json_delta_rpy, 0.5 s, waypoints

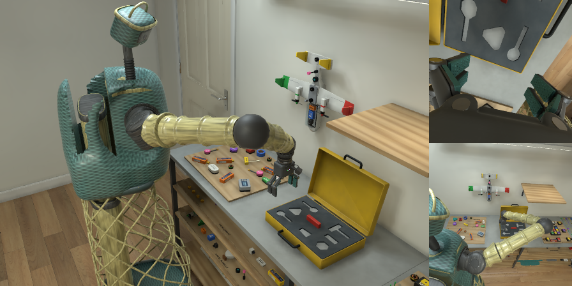R 641 -329 151, 0 0 -100, -95 -31 0, 112. Base. Camera -68 -1704 1188, 24 85 -46, 96 -28 -2

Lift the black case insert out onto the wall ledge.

{"arm": {"position": {"x": 1.4, "y": 2.4, "z": 0.1}, "rotation": {"roll": -0.2, "pitch": 0.0, "yaw": 0.0}}, "base": {"forward": 0.0, "left": 0.0, "turn_left": -5.1}}
